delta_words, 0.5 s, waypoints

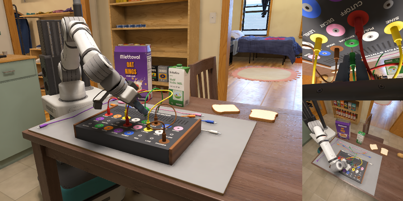R -38 287 792, 56 75 35, -53 1 85, 10. Base. Camera 392, -1 30 95, 100 3 0

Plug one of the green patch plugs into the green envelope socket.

R down 10 close 10 B500500500
